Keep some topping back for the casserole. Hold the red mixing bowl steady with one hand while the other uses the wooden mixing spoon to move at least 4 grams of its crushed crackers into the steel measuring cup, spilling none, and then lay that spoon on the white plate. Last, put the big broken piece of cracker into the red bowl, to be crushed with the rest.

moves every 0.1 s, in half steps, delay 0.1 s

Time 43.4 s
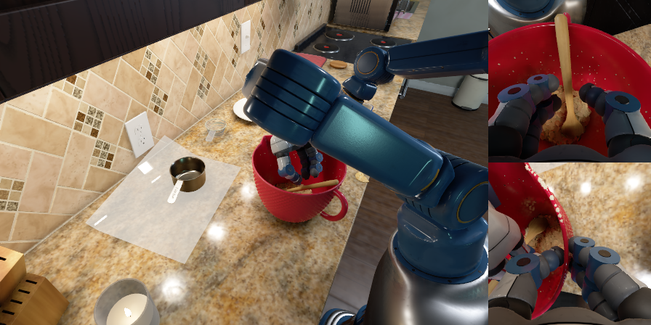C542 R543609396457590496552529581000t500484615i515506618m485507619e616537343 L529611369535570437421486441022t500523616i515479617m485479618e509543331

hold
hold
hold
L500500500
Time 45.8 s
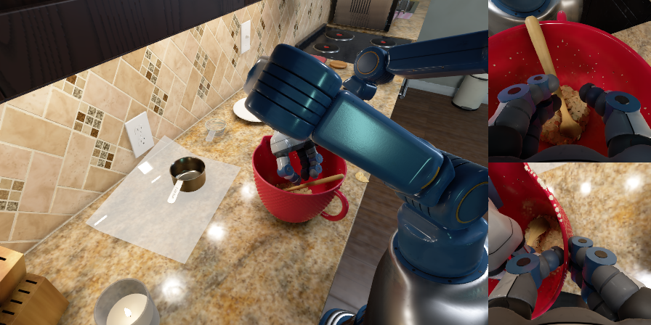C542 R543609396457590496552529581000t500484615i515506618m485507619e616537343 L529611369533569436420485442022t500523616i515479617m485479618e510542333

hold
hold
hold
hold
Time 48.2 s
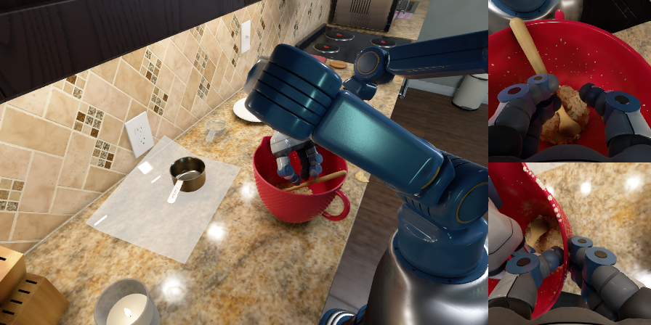C542 R543609396457590496552529581000t500484615i515505618m485507619e616537343 L529611369533569436420485442022t500523616i515479617m485479618e510542333

hold
hold
hold
hold
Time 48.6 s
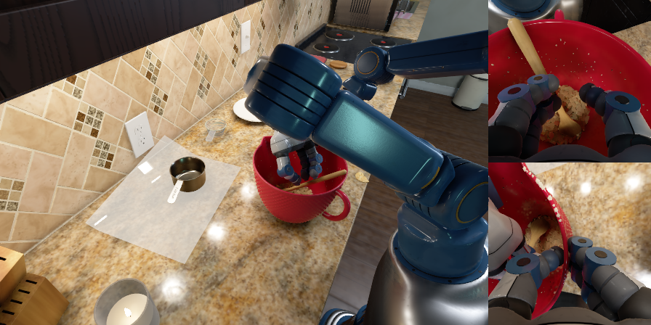C542 R543609396457590496552529581000t500484615i515505618m485507619e616537343 L529611369533569436420485442022t500523616i515479617m485479618e510542333

hold
hold
hold
hold
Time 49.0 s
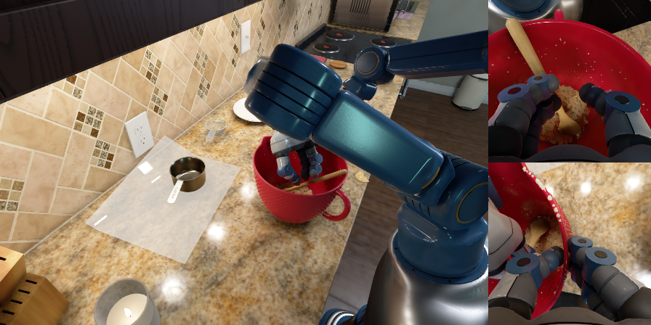C542 R543609396457590496552529581000t500484615i515505618m485507619e616537343 L529611369533569436420485442022t500523616i515479617m485479618e510542333

hold
hold
hold
hold
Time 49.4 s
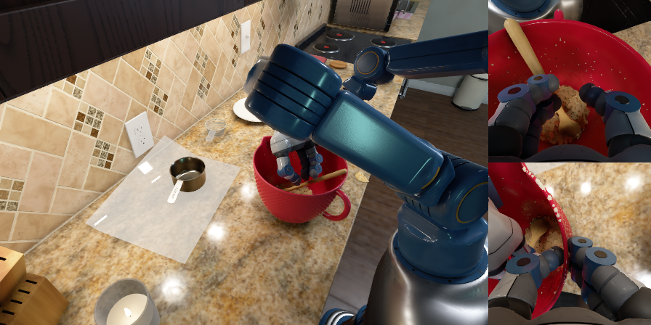C542 R543609396457590496552529581000t500484615i515505618m485507619e616537343 L529611369533569436420485442022t500523616i515479617m485479618e510542333

hold
hold
hold
hold
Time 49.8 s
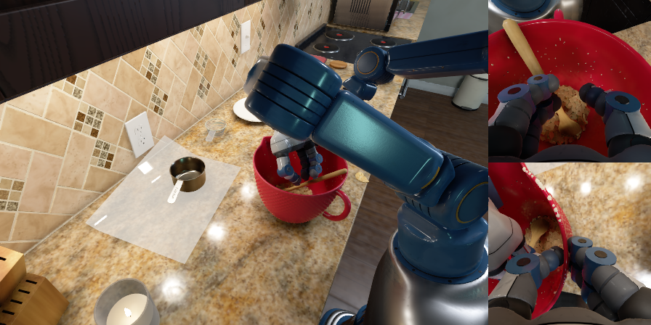C542 R543609396457590496552529581000t500484615i515505618m485507619e616537343 L529611369533569436420485442022t500523616i515479617m485479618e510542333

hold
hold
hold
hold
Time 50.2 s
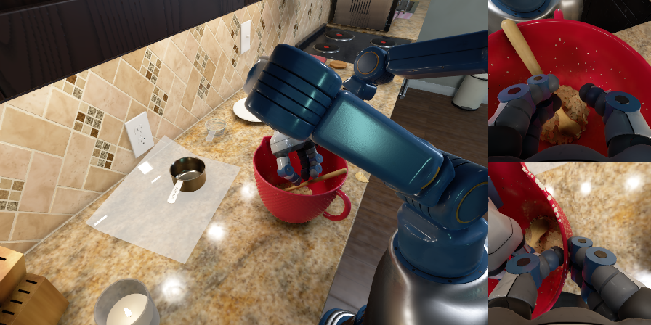C542 R543609396457590496552529581000t500484615i515505618m485507619e616537343 L529611369533569436420485442022t500523616i515479617m485479618e510542333

hold
hold
hold
hold
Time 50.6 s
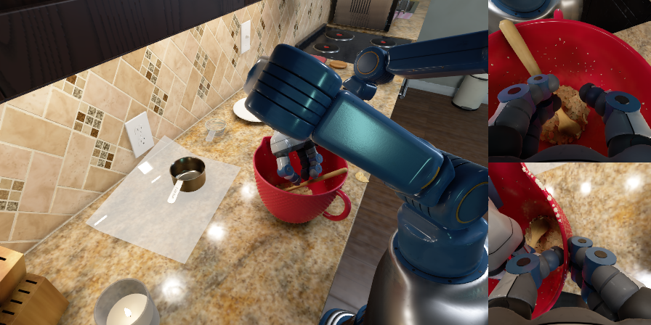C542 R543609396457590496552529581000t500484615i515505618m485507619e616537343 L529611369533569436420485442022t500523616i515479617m485479618e510542333

hold
hold
hold
hold
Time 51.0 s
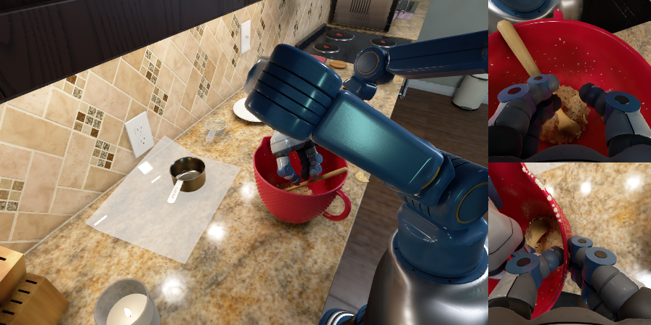C542 R543609396457590496552529581000t500484615i515505618m485507619e616537343 L529611369533569436420485442022t500523616i515479617m485479618e510542333

hold
hold
hold
hold
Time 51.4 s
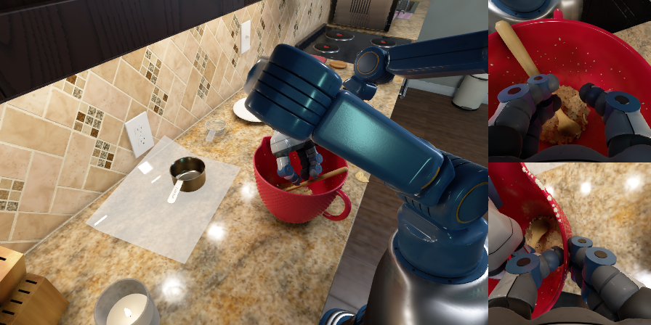C542 R543609396457590496552529581000t500484615i515505618m485507619e616537343 L529611369533569436420485442022t500523616i515479617m485479618e510542333

hold
hold
hold
hold
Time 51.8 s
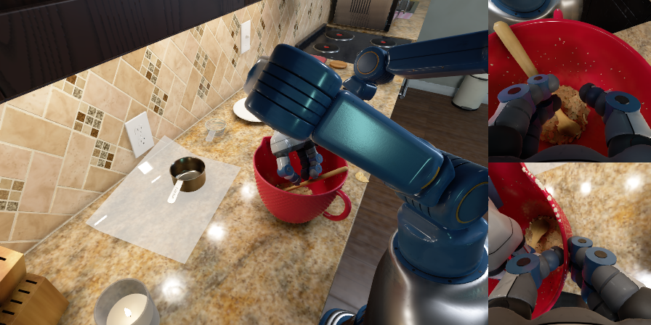C542 R543609396457590496552529581000t500484615i515505618m485507619e616537343 L529611369533569436420485442022t500523616i515479617m485479618e510542333

hold
hold
hold
hold
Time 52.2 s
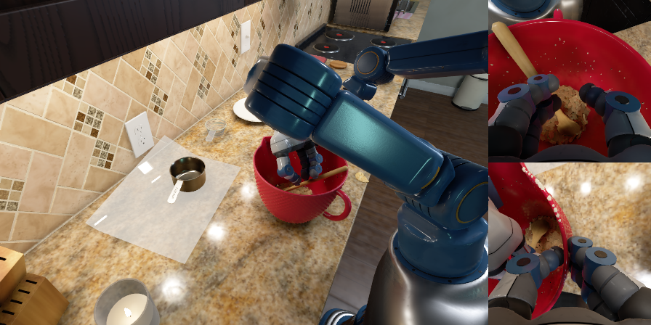C542 R543609396457590496552529581000t500484615i515505618m485507619e616537343 L529611369533569436420485442022t500523616i515479617m485479618e510542333

Rt500507497i501496497m500491495
hold
hold
hold
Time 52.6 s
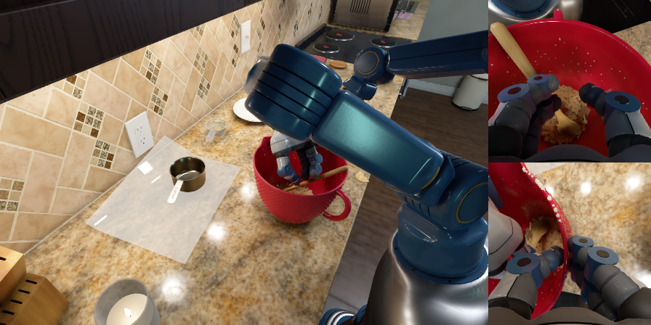C542 R543609396457590496552529581000t500484615i516505618m485507619e616537343 L529611369533569436420485442022t500523616i515479617m485479618e510542333

hold
L502500503500492500500
L505500506500484500500
L506500511500474497500
